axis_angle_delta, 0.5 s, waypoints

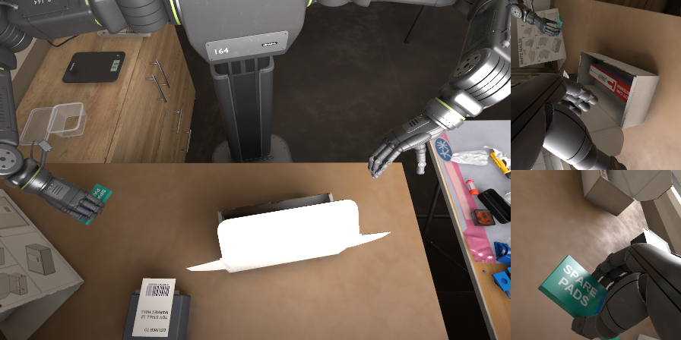R 363 -463 919, -1 0 -100, 55 84 0, 45, tips 13 11 105, 18 69 105, 3 69 105, -11 69 102, -23 66 92. L 476 247 1066, 54 -3 -84, 26 96 14, 75, tips 12 4 104, 18 -83 106, 3 -83 106, -11 -83 103, -23 -83 88. Base. Camera 676 -62 1560, -45 5 -89, 17 98 -3

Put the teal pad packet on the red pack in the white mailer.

right position: 9.6 15.2 2.2; rotation: -0.01 0.00 -1.00 37.9; gripper: 3.1; thumb: 0.0 1.2 -0.1; index: 0.0 -0.5 0.0; middle: 0.0 -0.4 -0.1; ring: 0.0 -0.1 0.0; little: 0.0 0.0 0.0
left position: 0.1 0.0 0.0; rotation: -0.99 -0.14 -0.05 0.1; thumb: 0.0 0.0 0.0; index: 0.0 0.0 0.0; middle: 0.0 0.0 0.0; ring: 0.0 0.0 0.0; little: 0.0 0.0 0.0
base: 0.0 0.0 0.0
